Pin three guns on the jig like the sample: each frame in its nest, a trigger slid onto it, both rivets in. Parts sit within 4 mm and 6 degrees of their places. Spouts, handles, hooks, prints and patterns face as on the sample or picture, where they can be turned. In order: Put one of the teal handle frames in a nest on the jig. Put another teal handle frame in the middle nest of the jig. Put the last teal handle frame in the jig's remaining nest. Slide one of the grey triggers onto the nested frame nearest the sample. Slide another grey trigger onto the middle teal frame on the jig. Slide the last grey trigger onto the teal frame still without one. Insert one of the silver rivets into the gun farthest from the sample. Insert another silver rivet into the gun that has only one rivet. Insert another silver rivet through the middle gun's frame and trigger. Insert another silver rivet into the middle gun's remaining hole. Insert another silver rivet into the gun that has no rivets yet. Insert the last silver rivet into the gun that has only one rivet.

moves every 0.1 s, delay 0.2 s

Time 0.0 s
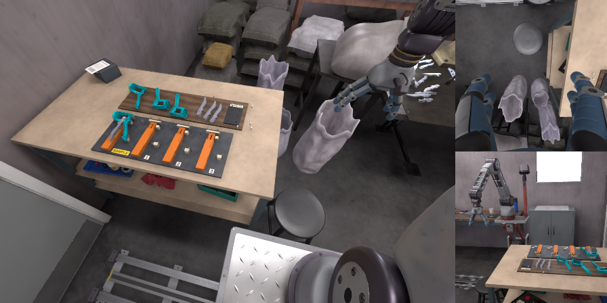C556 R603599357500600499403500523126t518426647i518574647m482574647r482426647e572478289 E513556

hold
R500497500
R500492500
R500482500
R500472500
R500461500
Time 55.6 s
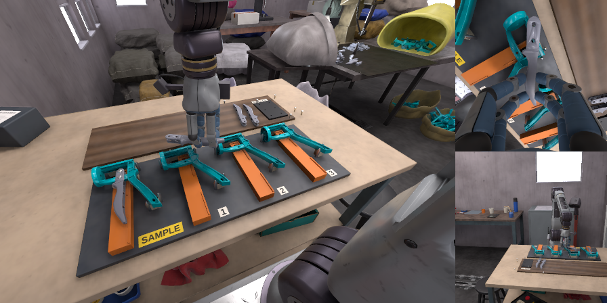C543 R487567333500600500510500600012t518485646i518514646m482513646r482489646e538468262 E478542

R498500478499520500500
R498500478500521501500
R498500477500521501500
R497500477500521500500
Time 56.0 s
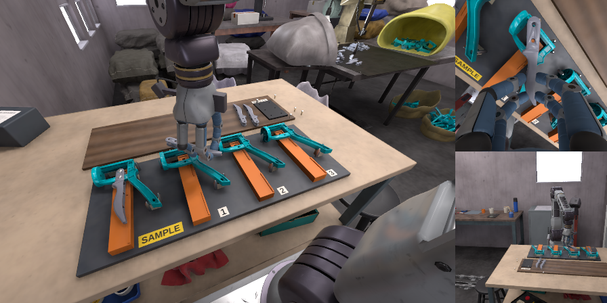C543 R486567324500600499537501593012t518485646i518514646m482513646r482489646e542468257 E478542

R497500478499520500500
R497500478499520500500
R498500478499520500500r500512495
R498501478500521500500
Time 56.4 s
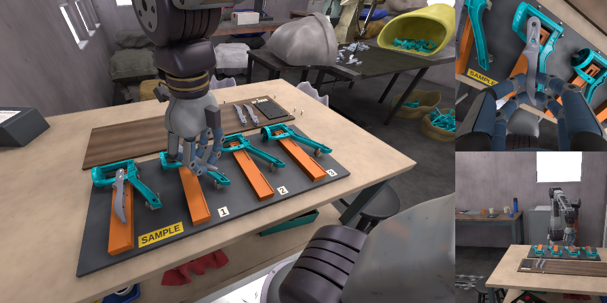C543 R485567315500600499562501579012t518485646i518514646m482513646r482489646e548469253 E478542

R498504478500521500500
R498510479500519500500
R498516481499517500500
R498518488499511500500
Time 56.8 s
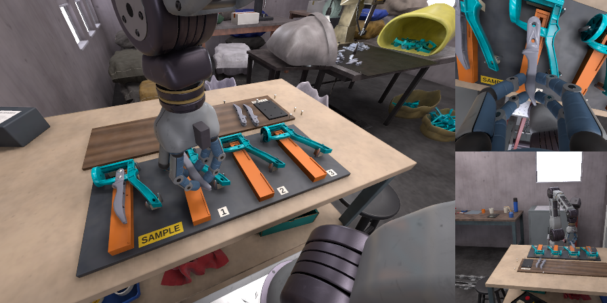C543 R484568306500600499582500558012t518485646i518514646m482513646r482489646e553470251 E478542

R499516494499505500500
R500510499
R500503500
hold
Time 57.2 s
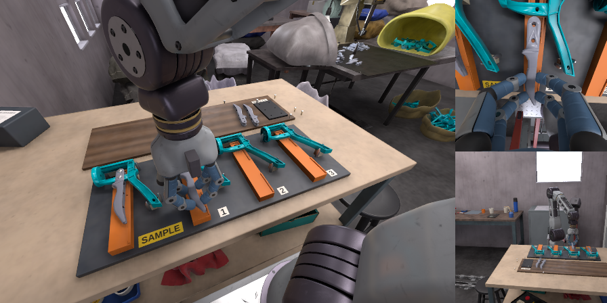C543 R484574301500600499590500544012t518485646i518514646m482513646r482488646e553470252 E478542

hold
hold
R501505500501501500500
R501509500
R500511501
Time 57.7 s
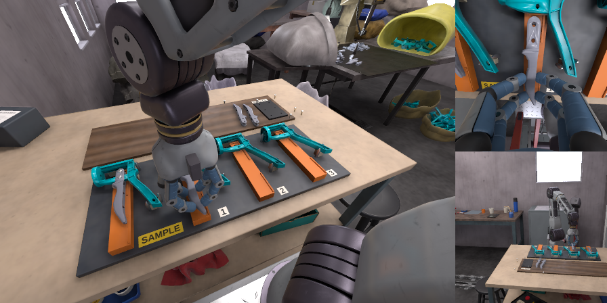C543 R484575301500600499590501544012t518485646i518514646m482513646r482488646e553470253 E478542

R499509505
R497506509
R496502513
R495501515
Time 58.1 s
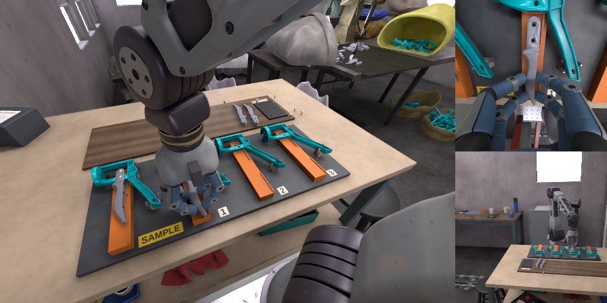C543 R484579302500600499590500543012t518485646i518513646m482512646r482488646e551469254 E478542

R495500516
R495500515501500500500
R496500514
R497500510
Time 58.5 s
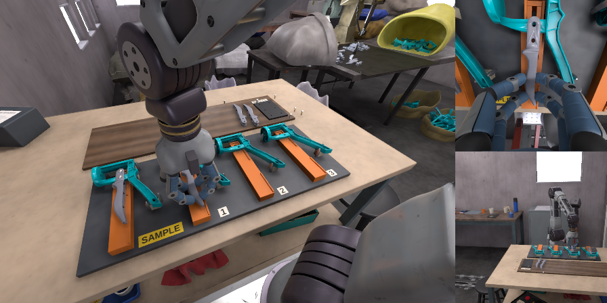C543 R482579308500600499590500543012t518485646i518513646m482512646r482488646e546469256 E478542

R497500508t500507497i500490496m500491497r500510496
Rt500502499i500497499m500497499r500503499
Rt500499500i500501500m500501500r500499500
hold
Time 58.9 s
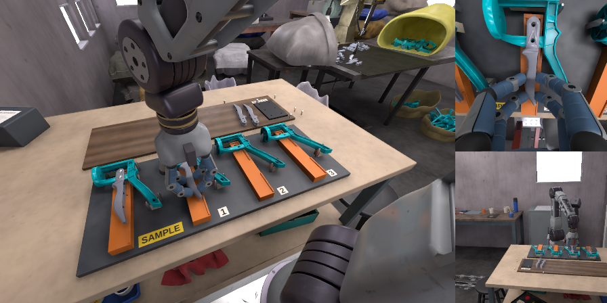C543 R480579311500600500590500543012t518485646i518513646m482512646r482488646e543468259 E478542

Ri500501500m500501500
Rt500499500i500501500r500499500
Rt500497500i500503500m500503500r500497500
Rt500496500r500497500
Rt500498500
Ri500502500m500503500r500496500
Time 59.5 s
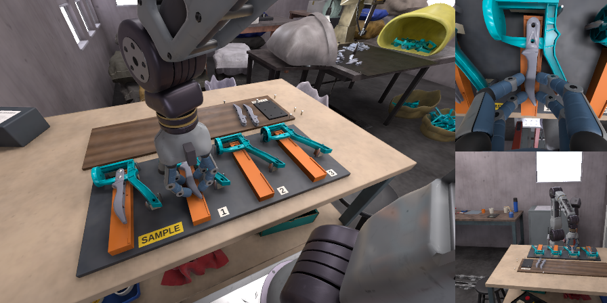C543 R480579312500600500590500543019t518482646i518516647m482515646r482485647e543468259 E478542

Rt500501500
hold
Ri500501500
Rm500501500
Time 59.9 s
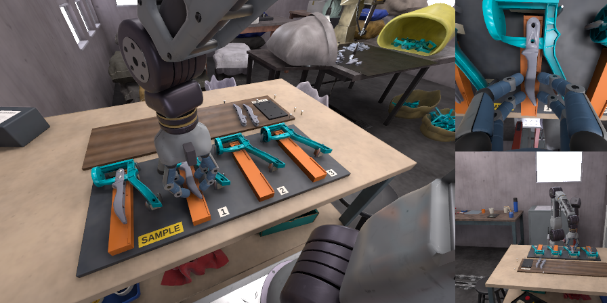C543 R480579312500600500590500543022t518481646i518519647m482518646r482481647e543468259 E478542

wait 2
R500494500
R501487502
R503479509
R506475519500501500500i500499500m500499500r500501500
R511479533500502500500t500503499i500495498m500495498r500506498
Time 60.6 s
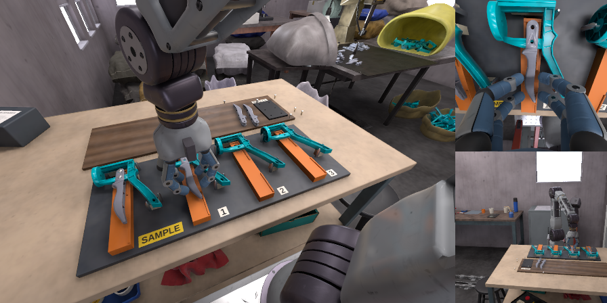C543 R481576312500600500590500543022t518481646i518519647m482519646r482481647e544468258 E478542

R515488545500502500500t500501500i500499500m500499500r500501500
R517496553500502500500
R517499556501503500500t500499501
R518500556501503499500
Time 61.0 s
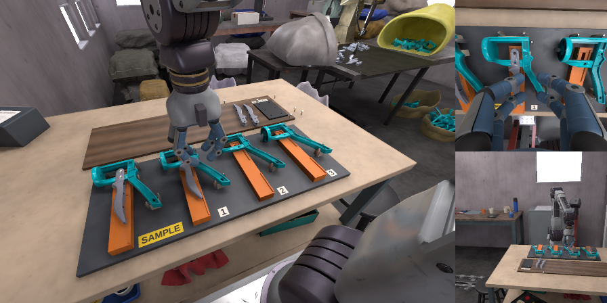C543 R485569326499600499591501541019t518482646i518517646m482517646r482483646e542468258 E478542

R518500556501503499500
R518500556
R518500556501503500500
R518501556500503499500
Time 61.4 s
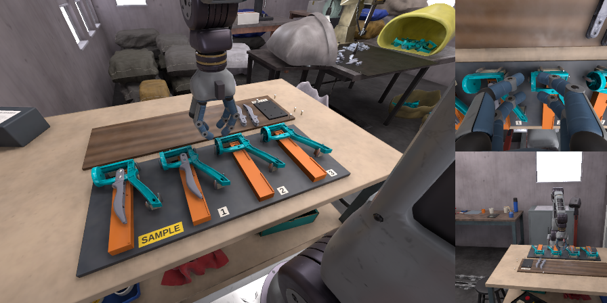C543 R492568349499600500593501537020t518482647i518518647m482518646r482482647e534468270 E478542

R517500556500503499500
R517501556501502500500
R518500555501503500500
R518500555501503500500
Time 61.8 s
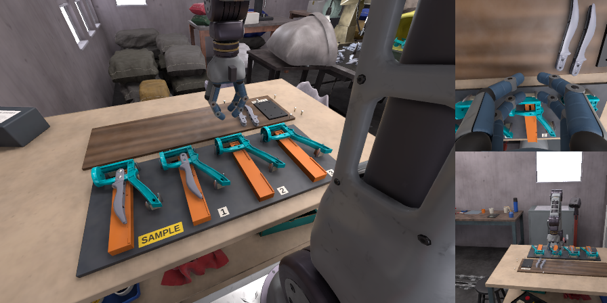C543 R499568371500600499594500534020t518482647i518518647m482518646r482482647e529471286 E478542

R517501554501503499500
R515505547
R512510539501502500500
R508513524
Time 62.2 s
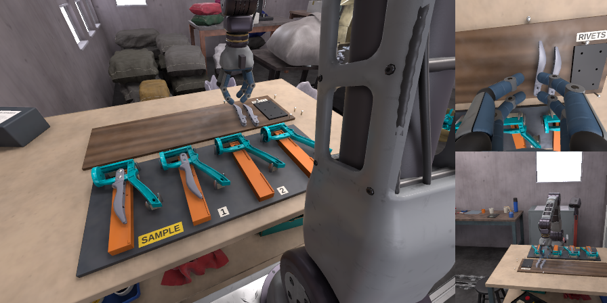C543 R506569393500600500595500530020t518482647i518518647m482518646r482482647e527476303 E478542

R504513511
R501508502
hold
hold
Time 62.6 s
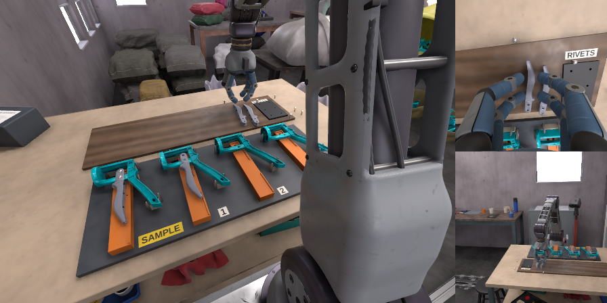C543 R509574401500600500596500529020t518482647i518518647m482518646r482482647e527481313 E478542

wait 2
R499506499
R499512498499501500500
R498518498
R499519498
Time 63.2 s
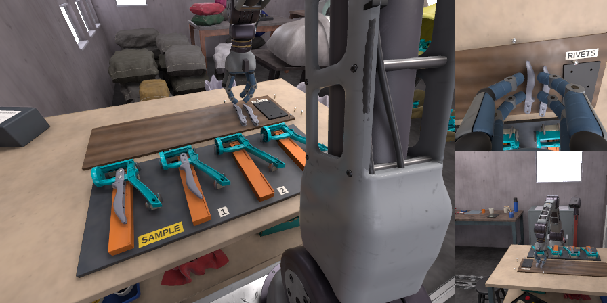C543 R509574401500600501596500529020t518482647i518518647m482518646r482482647e527481313 E478542

R499518499
R500515499
R500509500
R500503500
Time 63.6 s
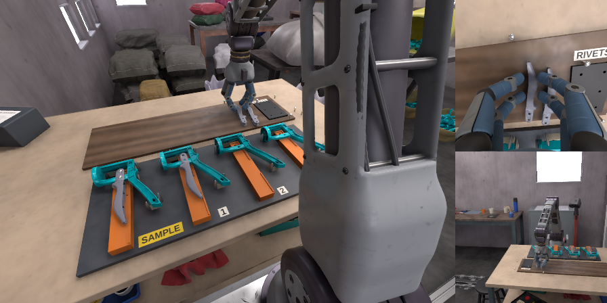C543 R508582401500600500596500528020t518482647i518518647m482518646r482482647e526482315 E478542

hold
Rt500504500i500497500m500497500r500504500
Rt500505500i500495500m500496500r500505500
Rt500505500r500505500
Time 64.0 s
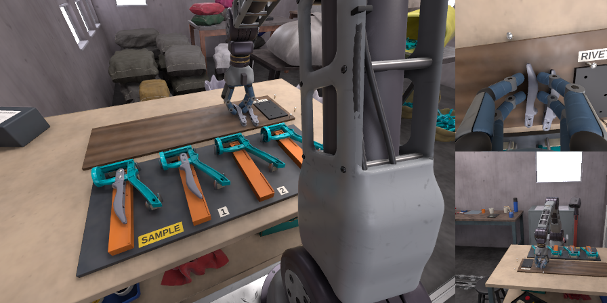C543 R508584400500600500596500528020t518482647i518518647m482518646r482482647e526482316 E478542

Rt500505500i500495500m500496500r500505500
Rt500505500i500495500m500501500r500500499
Rt500502499i500497499m500497499r500504498
Rt500505497i500492496m500491497r500510496
Rt500508496i500487494m500486495r500515495
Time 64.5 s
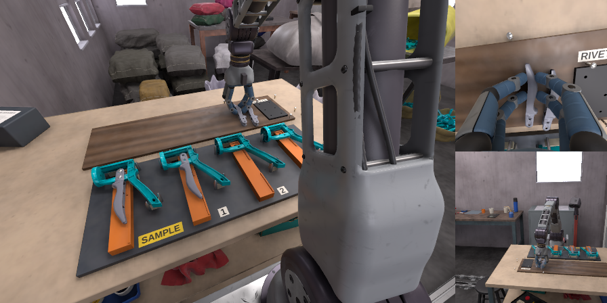C543 R508584400500600500596500528011t518487647i518514647m482516647r482485647e526482316 E478542

Rt500509496i500486494m500486495r500514495
hold
Ri500487495
hold
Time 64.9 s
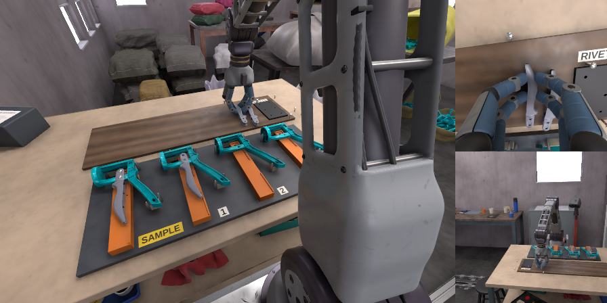C543 R508584400500600500596500528009t518488646i518513646m482515646r482487647e526482316 E478542

hold
R500494500
R500486500
R500474498500498500500
R500466495500495499500
R501466490500489499500
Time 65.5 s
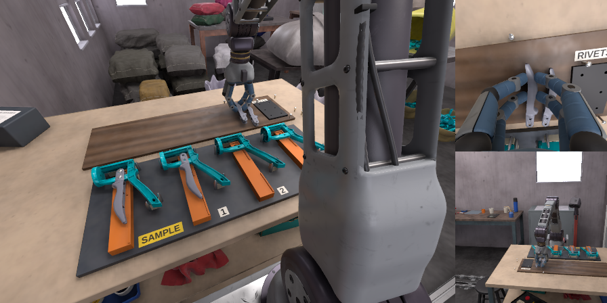C543 R508580401500600500596500528009t518488646i518513646m482515646r482487647e527482315 E478542

R501473486500484500500
R502484482500481500500
R502492481500480500500
R502498481499480500500
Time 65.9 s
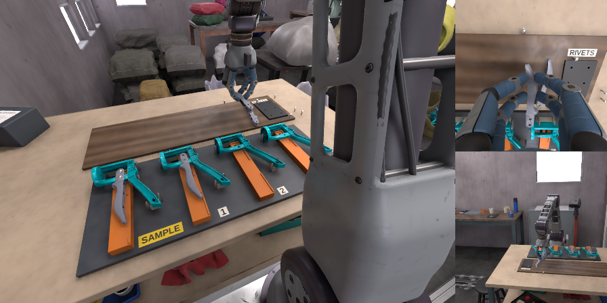C543 R509568396500600500590500543009t518488646i518513646m482515646r482487647e528478308 E478542

R502500482499480500500
R502500481499479500500
R502499481500479500500
R501500482500480500500
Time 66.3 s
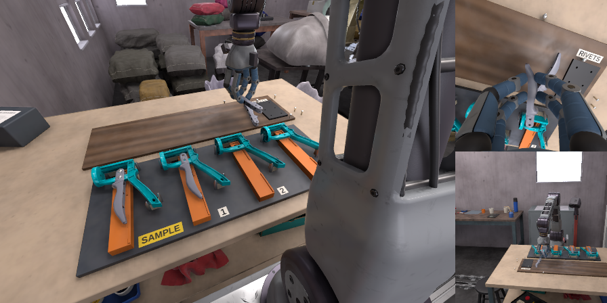C543 R509567389500600500575500567009t518488646i518513646m482515646r482487647e529475302 E478542

R501500482500480500500
R502501481499479499500
R502499481499479500500
R502500482500480500500
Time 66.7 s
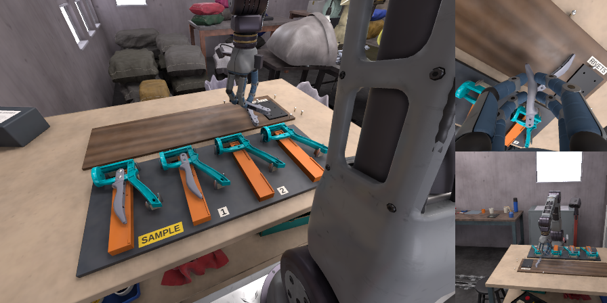C543 R510567381500600500552500585009t518488646i518513646m482515646r482487647e530473295 E478542

R502500481500480500500
R502500481500480500500
R502500482499480500500
R502500482499480500500
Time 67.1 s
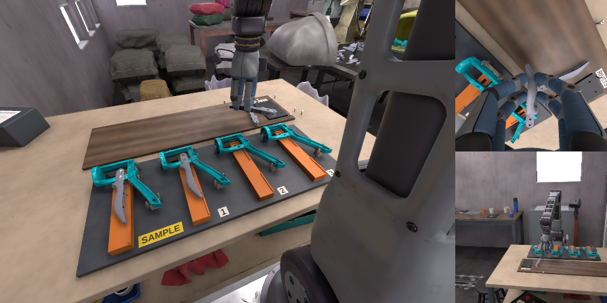C543 R511567374500600500526500597009t518488646i518513646m482515646r482487647e531471288 E478542

R502500481500479500500
R502499481500479500500
R502500481500480500500
R501501482499480499500
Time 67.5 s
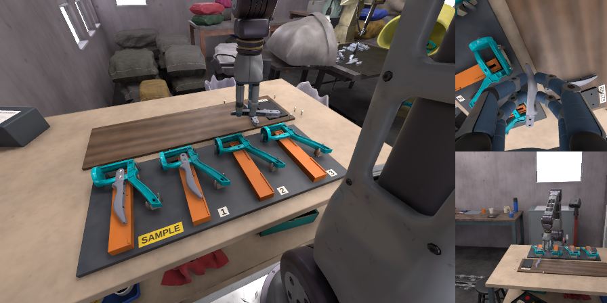C543 R512567366500600500498500600009t518488646i518513646m482515646r482487647e533470282 E478542

R502500481500480500500
R502500481499479500500
R502499481500479500500
R501500482500480500500
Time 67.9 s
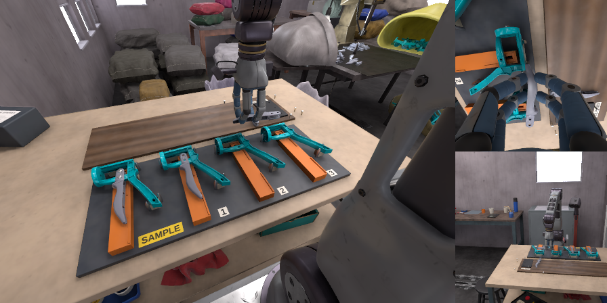C543 R513567359500600500470500595009t518488646i518513646m482515646r482487647e534469275 E478542

R502500481500480500500m500486494
R502500482499480500500
R502500482499479500500
R502500482500480500500
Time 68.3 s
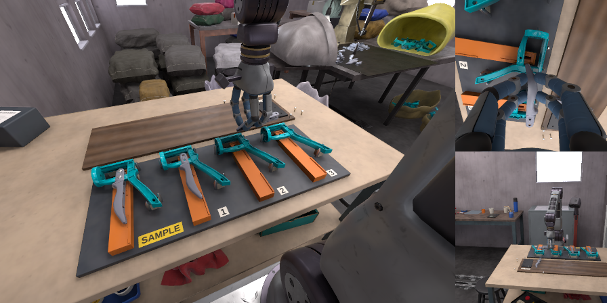C543 R513567351500600500444501583009t518488646i518513646m482515646r482487647e536468268 E478542

R502500481500480500500
R502500481500480500500
R502500481499479500500
R502500481499479500500
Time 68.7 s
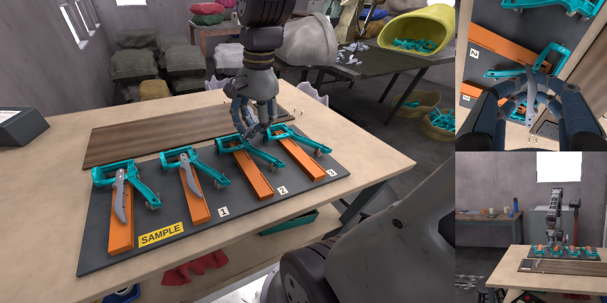C543 R514567344500600499423501564009t518488646i518513646m482515646r482487647e538468261 E478542

R501500482499480500500
R501500481500480500500
R502500482500480500500
R502499481500479500500
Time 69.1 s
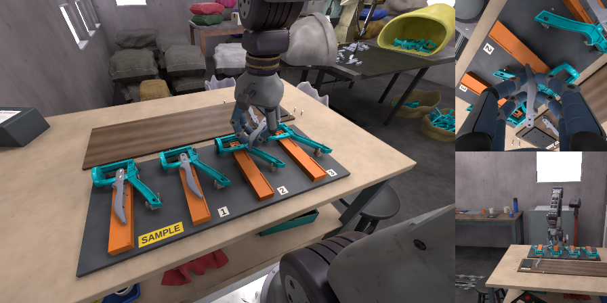C543 R515567336500600499408501540009t518488646i518513646m482515646r482487647e540469254 E478542

R502500482499479500500
R502500481499480500500
R502500481500480500500
R502500481500480500500
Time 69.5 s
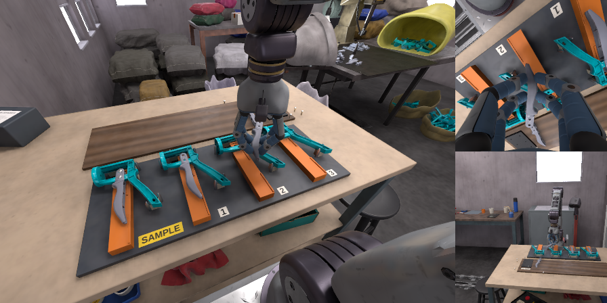C543 R516567329500600499401501512009t518488646i518513646m482515646r482487647e543470246 E478542

R502500481500480500500
R502502482499480500500
R502504482499479500500
R501511483499480500500
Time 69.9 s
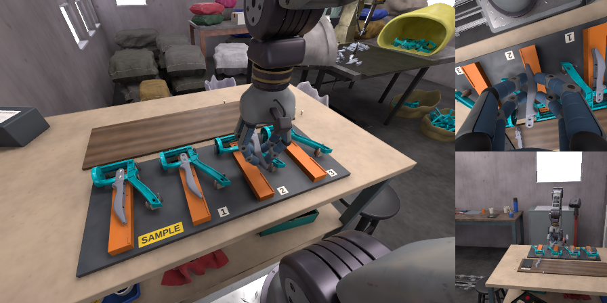C543 R516567321501600499401500484009t518488646i518513646m482515646r482487647e546471239 E478542

R501516484500483500500
R501518489500489500500
R501515495500495500500
R500509499
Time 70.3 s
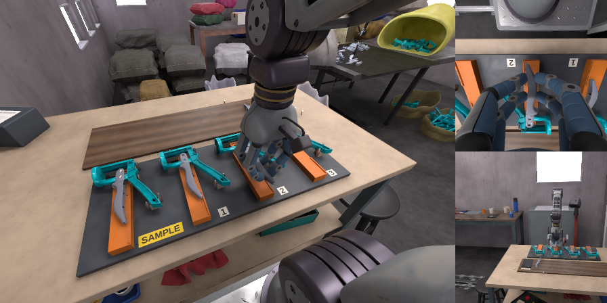C543 R517572315501600499409500459009t518488646i518513646m482515646r482487647e549473234 E478542

hold
hold
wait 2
R500505500500499500500
R500509501
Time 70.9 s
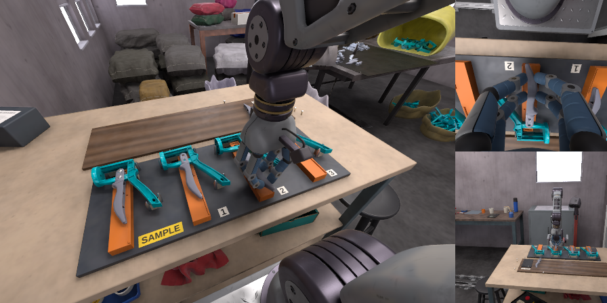C543 R517575314501600499410500457009t518488646i518513646m482515646r482487647e549473235 E478542

R499511503
R498509505
R497506509
R496503513
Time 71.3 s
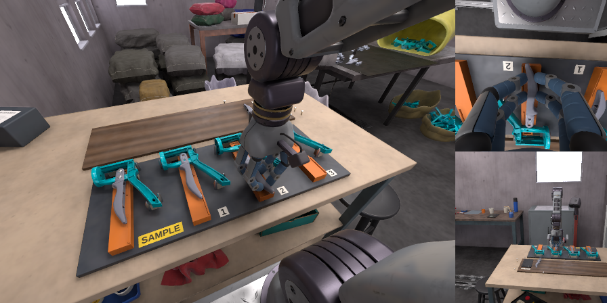C543 R517578315501600499410500456009t518488646i518513646m482515646r482487647e548472237 E478542

R495501516
R495501516501499500500
R495501515
R496500514
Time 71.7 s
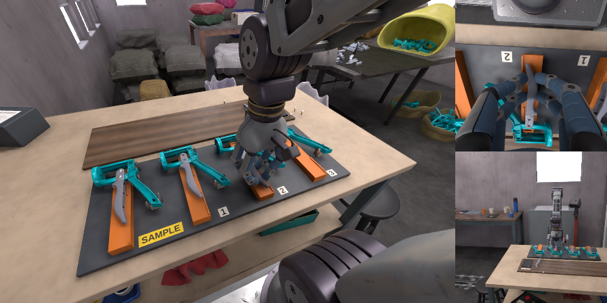C543 R515579319501600499410500456008t518489646i518513646m482514646r482487646e546470242 E478542

R497500512
R498500508t500505498i500490496m500490496r500510496
Rt500502499i500497499m500496499r500503499
Rt500500499i500501500m500501500r500499500
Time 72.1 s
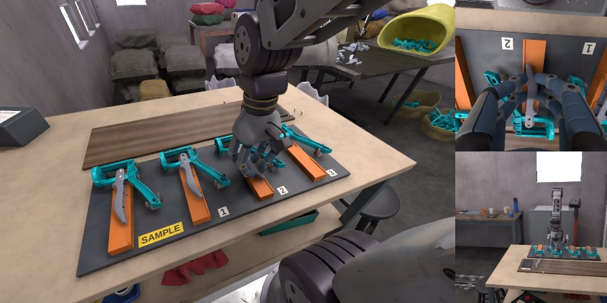C543 R514579324501600499410500456008t518489646i518513646m482514646r482487647e544469248 E478542

Rt500500499
Ri500501500m500501500r500499500
Rt500499500i500501500
Rt500497500i500503500m500503500r500497500
Rt500495500i500505500m500505500r500496500
Rt500496500m500504500
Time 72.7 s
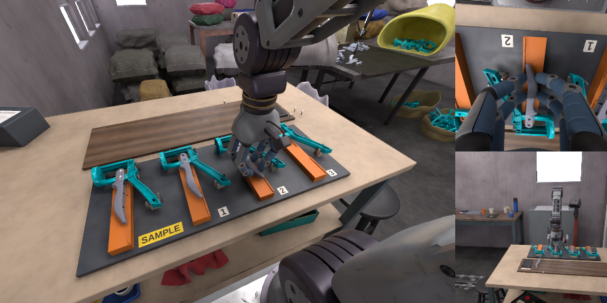C543 R513579325501600499410500456013t518486646i518515647m482517646r482484647e543469249 E478542

Rm500502500
Rt500498501i500501500m500499500
hold
Rm500499500
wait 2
